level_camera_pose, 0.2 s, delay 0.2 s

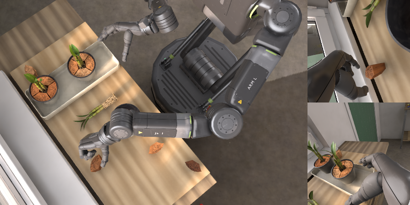R -149 1092 528, -52 62 -59, -75 0 67, 96, tips 15 -12 123, 21 106 124, 4 106 125, -13 107 122, -28 104 102. L -202 1138 137, -9 72 -69, 89 -24 -38, 32, tips 15 -14 124, 15 -79 126, 6 -44 75, -10 -40 66, -22 -39 60. Base. Camera 1239, 0 96 29, 100 0 0
R463773382448562441425500567096t500500500i500500500m500500500r500500500l500500500 L450785284491572431589476462032t500500500i500500500m500500500r500500500l500500500 B500500500

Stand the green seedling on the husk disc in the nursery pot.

R463773382447562441425500567096 L450793285492572431590476464033l501500500
